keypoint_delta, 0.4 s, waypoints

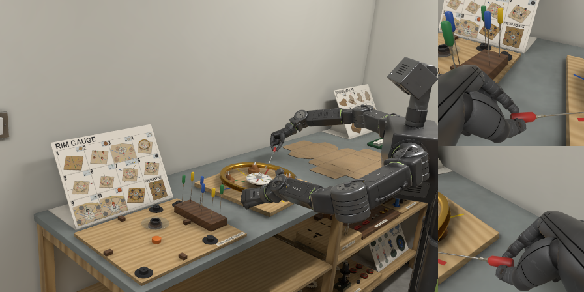R 310 698 2150, -19 79 -59, -95 0 31, 2, tips 13 28 104, 13 47 106, 6 38 53, -9 36 47, -18 33 44. L 153 710 1559, 1 72 70, 100 1 -2, 1, tips 13 -29 105, 13 -49 106, 5 -37 56, -8 -34 50, -17 -32 46. Base. Camera 787, 2 31 95, 100 -7 0

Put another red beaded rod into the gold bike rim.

R495503488497500503505500500t502512496i502488496m500500500r500500500l500501500 L503502515492505496501505496t500494498i501506498m500500501r500500500l500500500 B500500500
